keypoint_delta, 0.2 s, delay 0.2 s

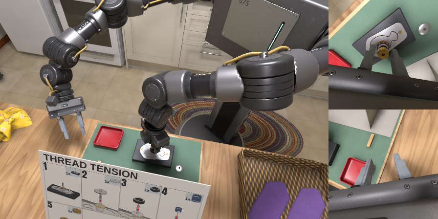R -279 630 364, 23 74 -62, -94 1 -34, 44. L 3 654 337, 0 100 0, 52 0 -86, 33. Base. Camera 1540, 5 79 61, 100 -6 0

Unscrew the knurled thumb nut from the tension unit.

R500500500 L500499500451500497548500504 B500500500
